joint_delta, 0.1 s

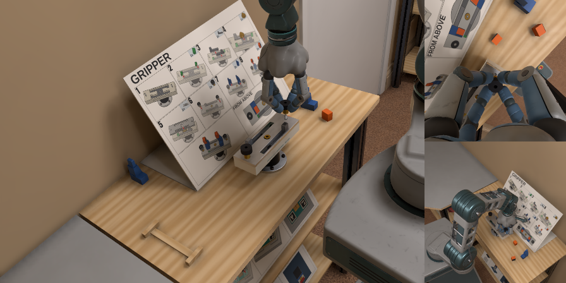R joints 66 -85 10 122 0 48 -157, 428 -49 122, 0 0 -100, -100 6 0, 19, tips 0 -18 157, 19 0 157, 0 20 157, -19 0 157. Torso joints 584. Base. Camera -123 581 722, 62 -46 -64, -68 -72 -14

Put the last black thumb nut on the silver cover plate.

R500500506504501490501485t500509496i487500493m500487494r515500493 B500500500
